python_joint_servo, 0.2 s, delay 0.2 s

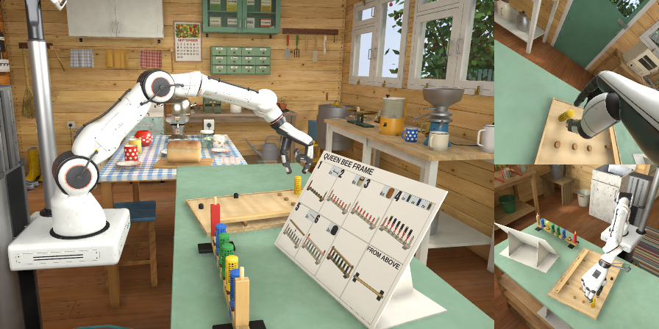R joints -22 39 65 -36 51 25, 816 251 108, 0 0 -100, 100 -8 0, 21, tips 21 37 177, 22 97 178, 9 61 105, -14 57 94, -30 55 84. Torso joints 397. Base. Camera 386 -1229 486, 15 96 -23, 99 -15 1
arm.servo_j([-0.378, 0.687, 1.138, -0.637, 0.882, 0.441])
arm.gripper.move(0.021)
arm.move_thumb(0.021, 0.037, 0.177)
arm.move_index(0.022, 0.097, 0.178)
arm.move_middle(0.009, 0.061, 0.105)
arm.move_ring(-0.014, 0.057, 0.094)
arm.move_little(-0.030, 0.055, 0.084)
torso.move(0.397)
base.move(0.000, 0.000, 0.000)

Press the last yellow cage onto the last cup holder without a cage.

arm.servo_j([-0.373, 0.713, 1.152, -0.633, 0.835, 0.465])
arm.move_thumb(0.022, 0.036, 0.177)
arm.move_index(0.021, 0.097, 0.178)
